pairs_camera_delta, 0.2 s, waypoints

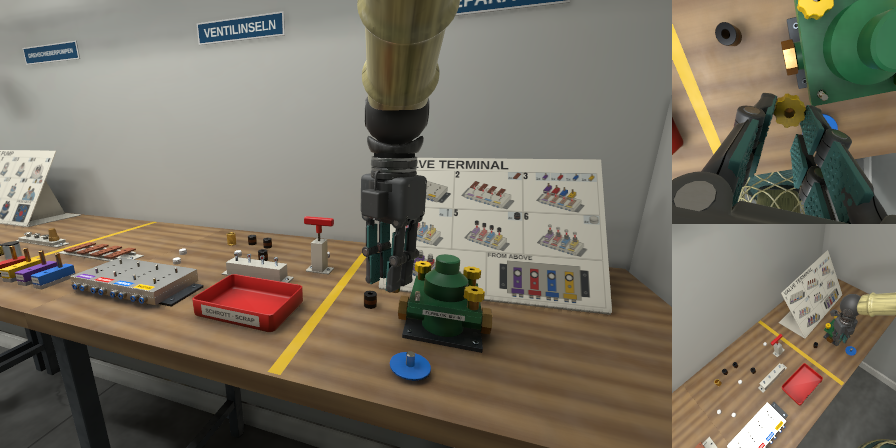R 81 73 507, 0 96 26, 67 19 -71, 26. Base. Camera 321, -1 -96 -26

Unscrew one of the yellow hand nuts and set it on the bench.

position x=-17 y=+31 z=+16 rotation rx=+0.0 ry=+10.6 rz=+2.9 grip=-10 | base forward=+0 left=+0 turn_left=+0.0
